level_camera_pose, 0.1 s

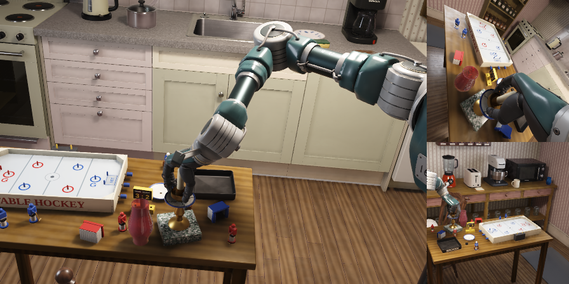R -36 646 861, 0 100 0, -70 0 71, 34, tips 20 20 124, 23 69 125, 5 70 125, -10 42 57, -22 42 51. Camera 770, 4 50 86, 100 -7 0
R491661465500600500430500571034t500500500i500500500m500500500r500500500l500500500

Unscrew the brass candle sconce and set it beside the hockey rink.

R491662465500600500407500536020t499539486i498482494m500481493r500499500l501499501
